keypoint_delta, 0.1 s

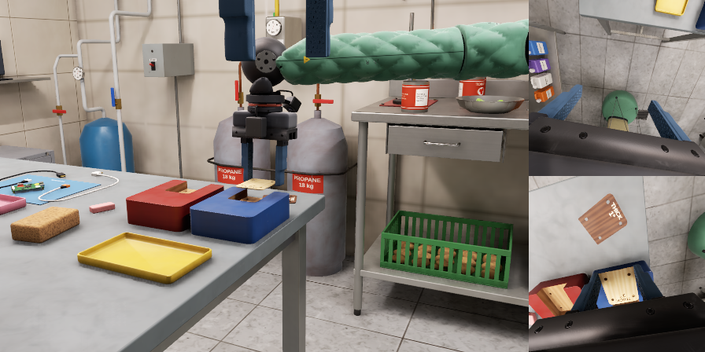R -5 233 921, -3 100 -6, 90 0 -44, 55. L 15 -3 418, 0 100 0, 53 0 85, 110. Camera 299, 0 24 97, 100 1 0

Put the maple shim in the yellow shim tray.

R480472476505501498497501502 L501500500499499500499499500
